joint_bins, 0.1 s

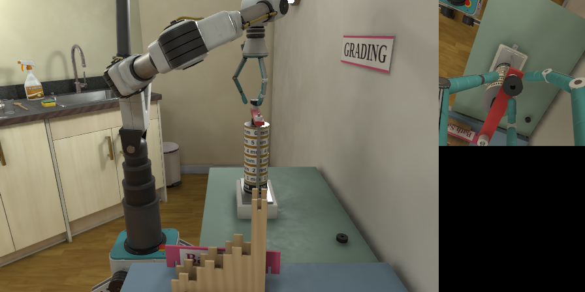R joints 121 53 -94 99 -72 104 -125, 483 -216 354, 0 0 -100, 99 -13 0, 46, tips 0 -30 199, 25 14 199, -26 14 199. Torso joints 300. Base. Camera 355 -1303 569, 0 95 -33, 100 -1 -2

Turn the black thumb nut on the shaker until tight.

126 128 130 129 127 128 97 58 128 132 128 125 126 128 133 126 128 129 128 128 128
